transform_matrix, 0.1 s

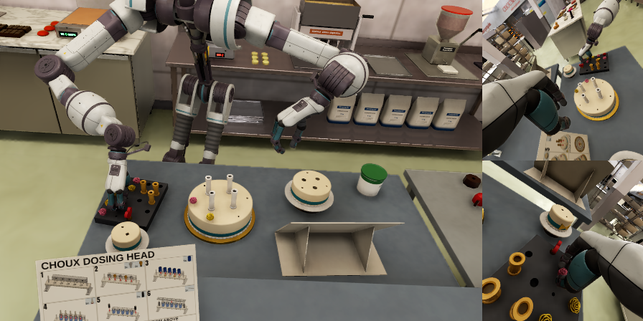R 672 24 51, 0 0 -100, 97 26 0, 16, tips 22 39 153, 30 75 154, 6 76 154. L 491 562 374, 0 0 -100, -71 71 0, 28, tips 21 -34 153, 30 -82 155, 6 -82 155. Base. Camera 1443 704 1021, -76 -23 -61, -35 93 8
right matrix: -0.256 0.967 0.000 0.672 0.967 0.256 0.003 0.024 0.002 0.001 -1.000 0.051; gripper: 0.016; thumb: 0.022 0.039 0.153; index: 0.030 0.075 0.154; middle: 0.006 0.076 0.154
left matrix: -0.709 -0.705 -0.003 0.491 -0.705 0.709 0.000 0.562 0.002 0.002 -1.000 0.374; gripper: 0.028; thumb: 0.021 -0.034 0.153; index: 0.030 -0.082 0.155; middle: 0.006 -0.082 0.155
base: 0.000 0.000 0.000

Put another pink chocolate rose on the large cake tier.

right matrix: -0.273 0.962 0.000 0.673 0.962 0.273 0.003 0.026 0.002 0.001 -1.000 0.075; gripper: 0.001; thumb: 0.023 0.045 0.152; index: 0.030 0.072 0.153; middle: 0.006 0.073 0.153
left thumb: 0.021 -0.033 0.153; middle: 0.006 -0.083 0.154
